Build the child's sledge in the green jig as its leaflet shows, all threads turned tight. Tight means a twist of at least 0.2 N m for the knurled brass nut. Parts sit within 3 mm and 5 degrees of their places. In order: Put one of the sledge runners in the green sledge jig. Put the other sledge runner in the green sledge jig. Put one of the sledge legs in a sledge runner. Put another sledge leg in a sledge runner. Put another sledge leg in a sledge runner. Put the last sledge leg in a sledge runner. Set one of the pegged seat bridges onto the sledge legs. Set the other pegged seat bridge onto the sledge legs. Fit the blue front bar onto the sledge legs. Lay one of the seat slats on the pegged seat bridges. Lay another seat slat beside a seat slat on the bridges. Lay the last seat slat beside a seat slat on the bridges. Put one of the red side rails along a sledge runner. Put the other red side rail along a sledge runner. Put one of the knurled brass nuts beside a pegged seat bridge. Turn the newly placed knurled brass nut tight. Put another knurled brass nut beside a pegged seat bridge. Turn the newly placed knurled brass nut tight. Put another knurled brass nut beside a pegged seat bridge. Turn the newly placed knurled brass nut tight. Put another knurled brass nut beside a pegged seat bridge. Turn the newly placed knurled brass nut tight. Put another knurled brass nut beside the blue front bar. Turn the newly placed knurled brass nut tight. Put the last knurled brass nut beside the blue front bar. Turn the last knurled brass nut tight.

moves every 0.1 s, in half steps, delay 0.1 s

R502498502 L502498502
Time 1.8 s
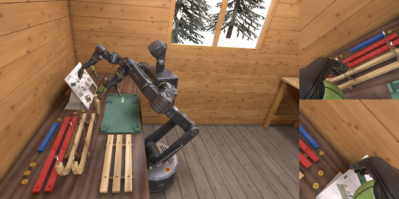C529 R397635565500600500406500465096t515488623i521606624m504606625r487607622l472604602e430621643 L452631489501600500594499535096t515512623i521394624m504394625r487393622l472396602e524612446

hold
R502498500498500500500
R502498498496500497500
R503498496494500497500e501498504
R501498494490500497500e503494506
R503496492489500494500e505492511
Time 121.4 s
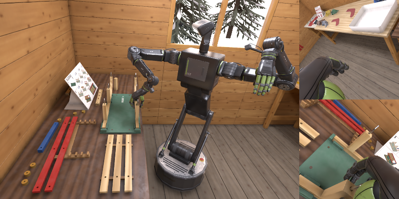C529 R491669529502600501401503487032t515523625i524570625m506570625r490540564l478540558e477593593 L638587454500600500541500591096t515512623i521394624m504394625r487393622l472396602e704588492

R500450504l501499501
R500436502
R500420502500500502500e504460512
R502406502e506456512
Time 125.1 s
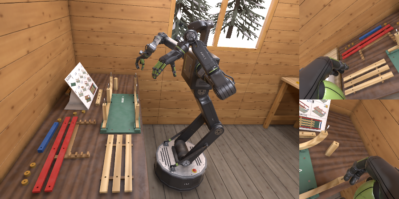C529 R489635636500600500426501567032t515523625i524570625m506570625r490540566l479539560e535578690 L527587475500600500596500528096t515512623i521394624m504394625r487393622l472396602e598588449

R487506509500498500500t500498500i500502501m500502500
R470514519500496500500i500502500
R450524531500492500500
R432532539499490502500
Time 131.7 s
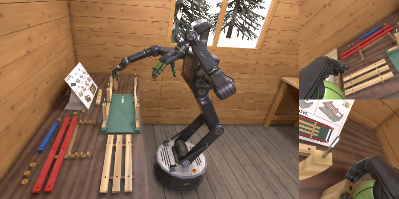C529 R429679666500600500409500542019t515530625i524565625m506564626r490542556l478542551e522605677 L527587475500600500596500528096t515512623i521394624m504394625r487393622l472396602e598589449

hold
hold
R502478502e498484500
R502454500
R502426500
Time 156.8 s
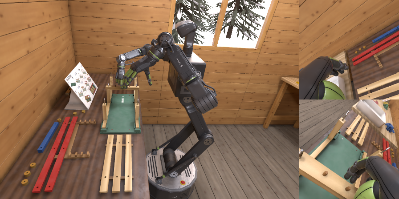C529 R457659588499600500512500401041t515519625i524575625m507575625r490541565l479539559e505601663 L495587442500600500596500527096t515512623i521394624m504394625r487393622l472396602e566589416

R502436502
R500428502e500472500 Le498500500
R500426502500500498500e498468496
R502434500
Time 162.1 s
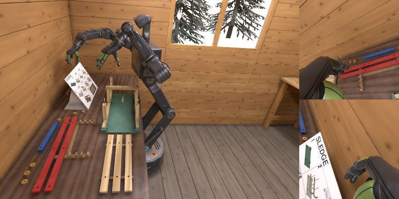C529 R352626612501600500426501433041t515519625i524575625m507575625r490540566l478539559e405578696 L450587497500600500588500548096t515512623i521394624m504394625r487393622l472396602e524589488

R441480459502572502500e487472393
R448486467502562502500e490486398
R465498479500544502500
R481508491500526502500
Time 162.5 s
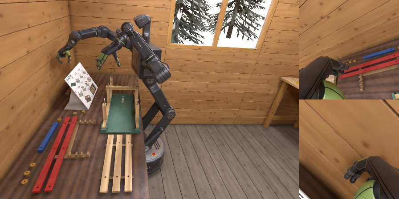C529 R339622603501600500402501478041t515519625i524575625m507575625r490540566l478539559e402571675 L450587497500600500588500548096t515512623i521394624m504394625r487393622l472396602e524589488

R494506499
hold
R502500502
hold
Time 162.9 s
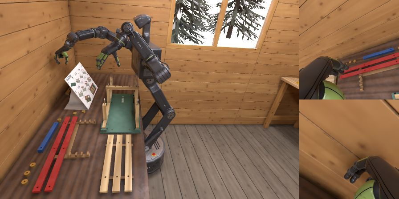C529 R336623601500600500401500490041t515519625i524575625m507575625r490540566l478539559e402572670 L450587497500600500588500548096t515512623i521394624m504394625r487393622l472396602e524589488

R501498504
R499498522
R496498546
R494498574
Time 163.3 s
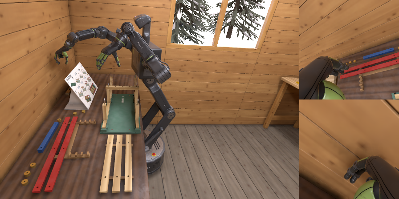C529 R336623602500600500401500489041t515519625i524575625m507575625r490540566l478539559e402572672 L450587497500600500588500548096t515512623i521394624m504394625r487393622l472396602e524589488

R491498594e508500570
R489498610e513502579
R488498615e519504581
R488500615
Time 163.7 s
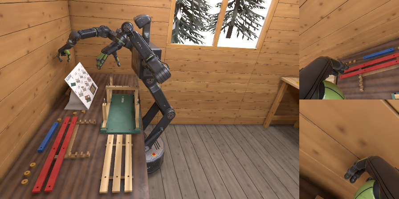C529 R333623620500600500401500489041t515519625i524575625m507575625r490540566l478539559e404572687 L450587497500600500588500548096t515512623i521394624m504394625r487393622l472396602e524589488

R488500615498500500500
R488504617494500499500
R487508619488500496500
R487512621482500496500e533532571
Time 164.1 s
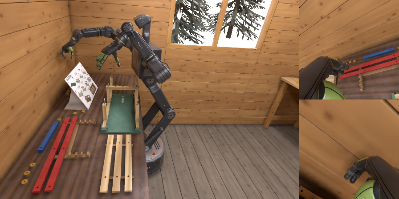C529 R330624645500600498401499489041t515519625i524575625m507575625r490540566l478539559e409576704 L450587497500600500588500548096t515512623i521394624m504394625r487393622l472396602e524589488

R485514621477500495500e539536568
R485518619466500495500e534540559
R486528617461500493500
R487540611461502493500
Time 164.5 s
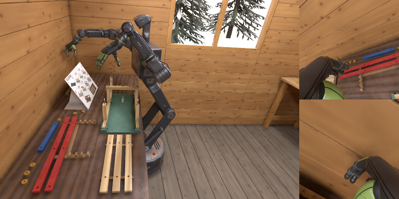C529 R327627670504598480401502489041t515519625i524575625m507575625r490540566l478539559e417584719 L450587497500600500588500548096t515512623i521394624m504394625r487393622l472396602e524589488

R487556597464502495500
R489574563476500497500
R492588529486500498500
R495594503
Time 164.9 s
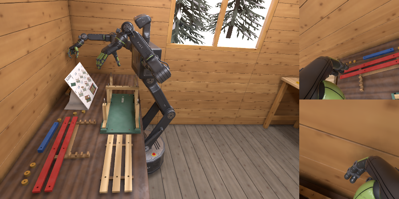C529 R324639689508589456401504489041t515519625i524575625m507575625r490540566l478539559e419595724 L450587498500600500588500548096t515512623i521394624m504394625r487393622l472396602e524589487

R497598494
R498598488e481538479
R497598490e483538475
R498588488e483540473
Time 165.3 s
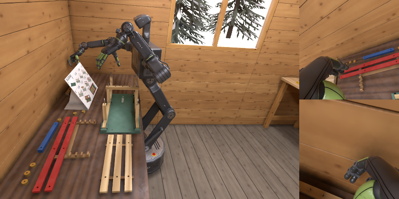C529 R322660688509588454401504488041t515519625i524575625m507575625r490540566l478539559e416604721 L450587497500600500588500548096t515512623i521394624m504394625r487393622l472396602e524589488

R500578488
R500566486
R502562484
R501558480
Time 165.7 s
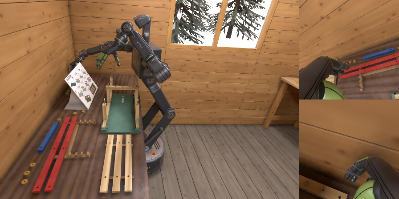C529 R321678685509588454401504489041t515519625i524575625m507575625r490540566l478539559e413612715 L450587497500600500588500548096t515512623i521394624m504394625r487393622l472396602e524589488

R503556480
R502548484
R502536488
R503520492
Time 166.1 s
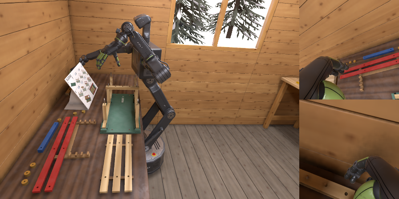C529 R321691682509588454401504489041t515519625i524575625m507575625r490540566l478539559e411620709 L450587497500600500588500548096t515512623i521394624m504394625r487393622l472396602e524589488

hold
hold
hold
R497508494
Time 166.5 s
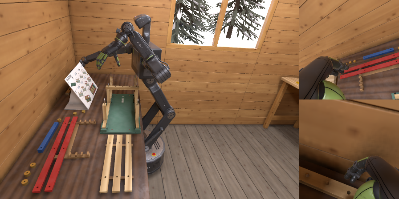C529 R322693681509588454401504489041t515519625i524575625m507575625r490540566l478539559e411622708 L450587497500600500588500548096t515512623i521394624m504394625r487393622l472396602e524589488

R492518487
R495524481
R499522480
R501520476
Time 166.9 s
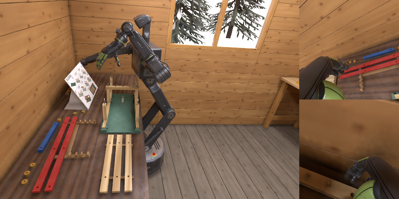C529 R320698678509588454401504489041t515519625i524575625m507575625r490540566l478539559e409625702 L450587497500600500588500548096t515512623i521394624m504394625r487393622l472396602e524589488

R504516472
R504512468
R507508463
R506504458
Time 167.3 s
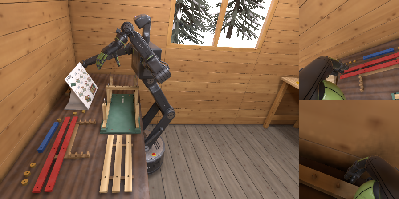C529 R321701671509588454401504489041t515519625i524575625m507575625r490540566l478539559e409628699 L450587497500600500588500548096t515512623i521394624m504394625r487393622l472396602e524589488

R506500458
R506498458
R506498460
R504500468
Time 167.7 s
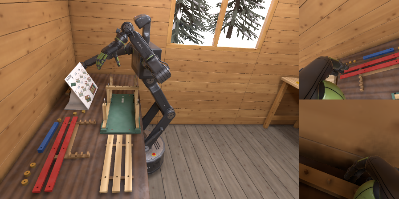C529 R321702662509588454401504489041t515519625i524575625m507575625r490540566l478539559e409627700 L450587497500600500588500548096t515512623i521394624m504394625r487393622l472396602e524589488

R506500473
R505500477
R505500478
R504500486r500500501
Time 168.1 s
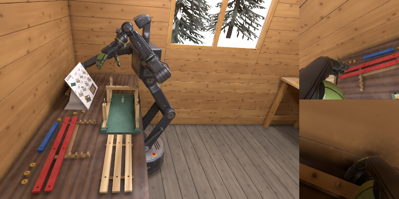C529 R322702657508588454401504489041t515519625i524575625m507575625r490540565l478539559e408626699 L450587497500600500588500548096t515512623i521394624m504394625r487393622l472396602e524589488

hold
hold
Rt500506500i500495500m500495500
hold
Ri500495500m500495500
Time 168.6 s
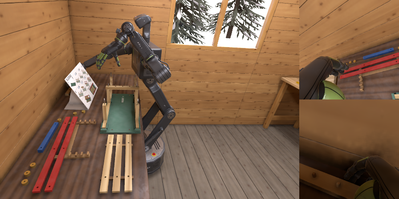C529 R322702655508588454401504489036t515521625i524572625m506572626r490540565l478539559e408626698 L450587497500600500588500548096t515512623i521394624m504394625r487393622l472396602e524589488

Rt500502500i500495500m500494500
Rt500500499i500495500m500495500
Ri500495500m500497500
Rt500506499i500499500m500498499
Rt501512498i499498499m500497498r500501498l501500498
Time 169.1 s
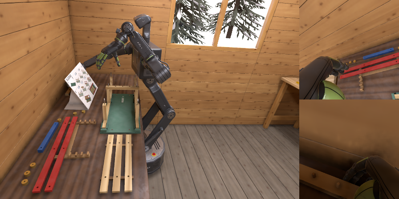C529 R322703655508588454401504489030t515522624i524567626m507567626r490540565l478539559e408626698 L450587497500600500588500548096t515512623i521394624m504394625r487393622l472396602e524589488

Rt501517496i499495498m499494497r500500497
Ri499494498r500500497l501501497
R502498500t501515497m500493498r500500497
Rm500493498r500500497l500500498
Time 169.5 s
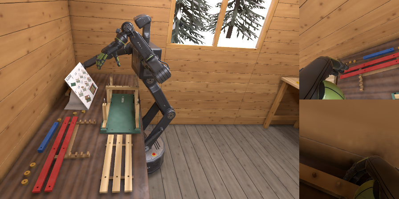C529 R322703655509588454401504489027t515525624i523567625m506567625r490540562l479540557e408626698 L450587497500600500588500548096t515512623i521394624m504394625r487393622l472396602e524589488

Rr500500497l500500498
Rr500500497l500500498
hold
R502498502r500501497l500501498
R501494508
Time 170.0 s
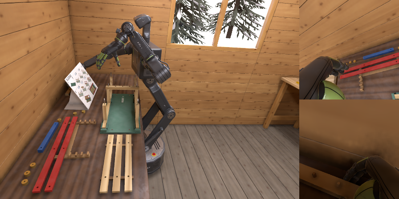C529 R322703655509588454401504489027t515525624i523567625m506567625r490540559l479540554e408626698 L450587497500600500588500548096t515512623i521394624m504394625r487393622l472396602e524589488

R501492518
R502490533i499493498r499501499l500501498
R500492540
R499492548
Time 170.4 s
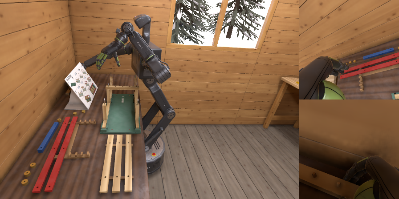C529 R322702659509588454401504489027t515525624i523567625m506567625r490541557l478541552e409626700 L450587497500600500588500548096t515512623i521394624m504394625r487393622l472396602e524589488

R499492554r500502499
R498492556
R499488552
R501480551i500496500m500492497
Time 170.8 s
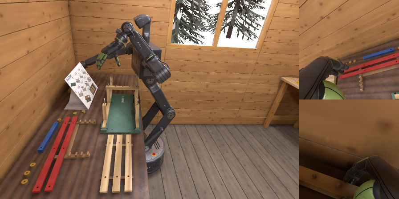C529 R321701670508588453401504489026t515526624i523565624m506568626r490543556l478542551e410627702 L450587497500600500588500548096t515512623i521394624m504394625r487393622l472396602e524589488

R501464549t501514496m500490496e501476520
R502440545
R504422541
R507416537
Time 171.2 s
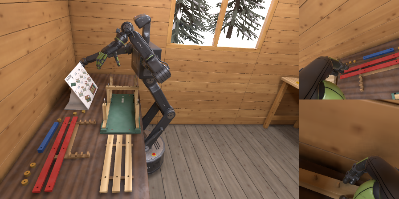C529 R321694680508588454401504489024t516527624i523563625m507568626r490543556l478542551e411622707 L450587497500600500588500548096t515512623i521394624m504394625r487393622l472396602e524589488

R507412533
R507408525t499511497i500498499
R507404519
R511400512e512448530
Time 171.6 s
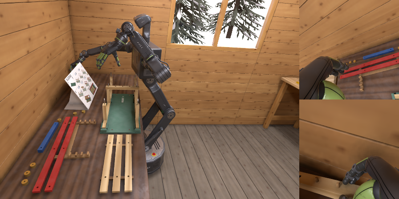C529 R322676687508588454401503489022t516527624i523561624m507569626r490543556l478542551e415612717 L450587497500600500588500548096t515512623i521394624m504394625r487393622l472396602e524589488

R511398508e517450527
R509396505e513456520
R510398503e512462516
R510398503e509462509
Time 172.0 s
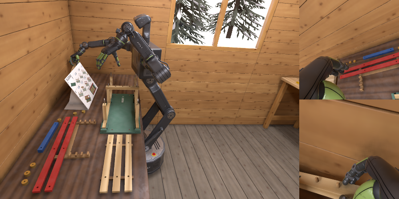C529 R324655689508588454401503489022t516527624i523560624m507569626r490543556l478542551e419602723 L450587497500600500588500548096t515512623i521394624m504394625r487393622l472396602e524589488

R509402505
R510410503
R510422503
R508440503
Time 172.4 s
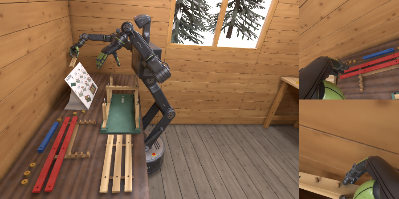C529 R325634690508589454401504489022t516527624i523560624m507569626r490543556l478542551e421595726 L450587497500600500588500548096t515512623i521394624m504394625r487393622l472396602e524589488

R506458503
R504476501
hold
hold
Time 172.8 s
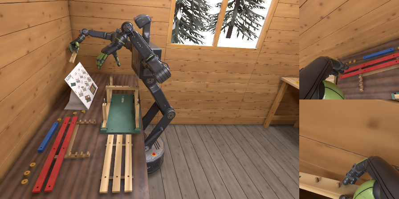C529 R326625691508588454401504489022t516527624i523560624m507569626r490543556l478542551e421592726 L450587497500600500588500548096t515512623i521394624m504394625r487393622l472396602e524589488

hold
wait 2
R502498498
hold
hold
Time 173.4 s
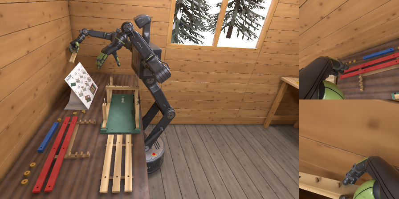C529 R326625691509588454401504489022t516527624i523560624m507569626r490543556l478542551e421592726 L450587497500600500588500548096t515512623i521394624m504394625r487393622l472396602e524589488

R504496499
hold
R504498503498500500500
R504504513
R507512523498500502500
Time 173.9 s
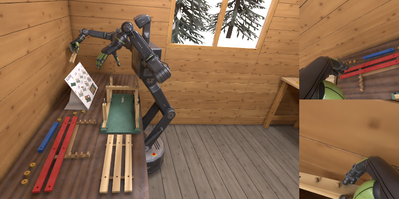C529 R326625691509588454401504489022t516527624i523560624m507569626r490543556l478542551e421592726 L450587497500600500588500548096t515512623i521394624m504394625r487393622l472396602e524589488

R507520533497500504500t498511498m499488496
R509526540497500504500
R510530546495500503500
R512532546495500503500
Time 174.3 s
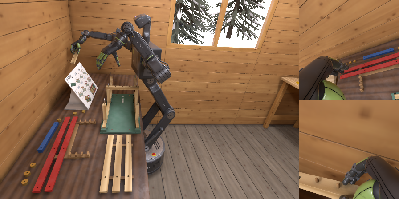C529 R327630697507588452401502489022t515527624i523560624m506568626r490543556l478542551e423595728 L450587497500600500588500548096t515512623i521394624m504394625r487393622l472396602e524589488

R514534544495500503500
R517536541495500503500
R519540535495500503500
R526544530495500503500
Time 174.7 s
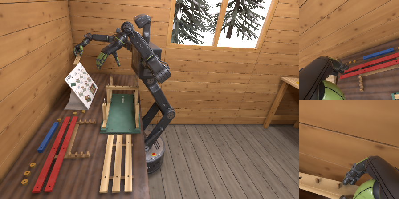C529 R329638707505586449401499488022t515527625i523560624m506568626r490543556l478542551e426599731 L450587497500600500588500548096t515512623i521394624m504394625r487393622l472396602e524589488

R533550521495502505500
R537552513495502505500
R539552509493500505500
R537552507493500505500
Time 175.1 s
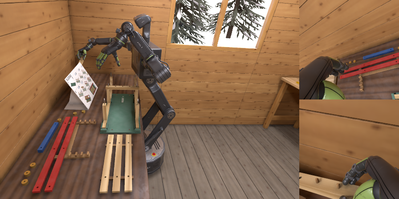C529 R335649711502584446401496489022t515527625i523560624m506568626r490543556l478542551e433602735 L450587498500600500588500548096t515512623i521394624m504394625r487393622l472396602e524589487

R539554507493500505500
R540554506495500503500
R539552507495500503500
R538550505493500505500
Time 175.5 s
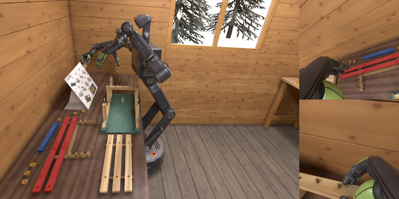C529 R343661713499582442401492490022t515526625i523560624m506568626r490543556l478542551e439604739 L450587497500600500588500548096t515512623i521394624m504394625r487393622l472396602e524589487

R530538504
R520524503498500502500
R514516500498498502500
R516516500
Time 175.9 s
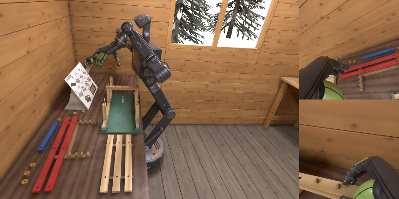C529 R348670714497580440401489490022t515526625i523560624m506568626r490543556l478542551e442605740 L450587498500600500588500548096t515512623i521394624m504394625r487393622l472396602e524589487

R516518500498500502500
R516520502
R520526503496500501500
R522528503495500503500
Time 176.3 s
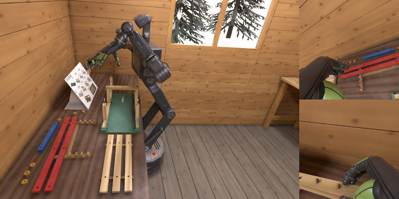C529 R351675714497579439401488490022t515526625i523560624m506568626r490543556l478542551e444609741 L450587497500600500588500548096t515512623i521394624m504394625r487393622l472396602e524589487

R526534504495500503500
R530538504495500503500
R534544505495500505500
R531544506495500505500e529550496
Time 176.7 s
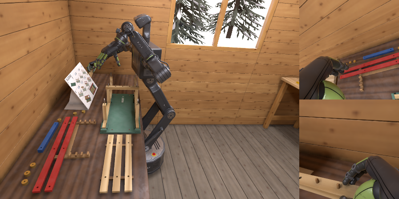C529 R356683715495577436402486490022t515526625i523560624m506568626r490543556l478542551e448616741 L450587497500600500588500548096t515512623i521394624m504394625r487393622l472396602e524589487

R527538506495500503500e525548493
R520528503e517538492
R514524500498500502500
R508520499
